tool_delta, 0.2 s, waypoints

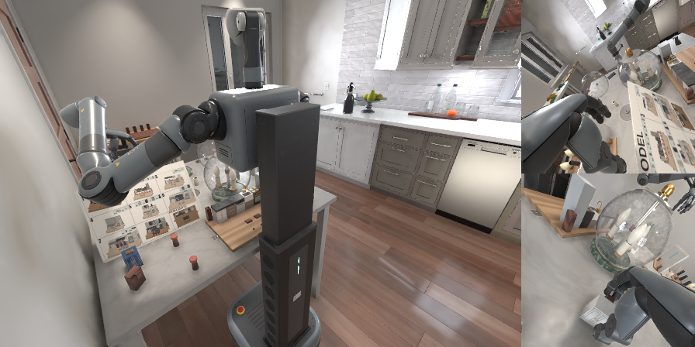R -81 604 1293, 0 100 0, -61 0 -79, 53, tips 17 12 124, 27 82 125, 6 82 125, -13 40 67. L -578 322 847, -1 100 1, -45 1 -89, 73, tips 17 -2 123, 28 -91 124, 6 -91 124, -13 -40 67. Base. Camera 1524, -2 45 89, 100 5 0

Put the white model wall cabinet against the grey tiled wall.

R500500500500500500489t500505500i500494500m500494500r500500499 L500501500500500499501t500501500i500500500m500500500r500500499 B500500500
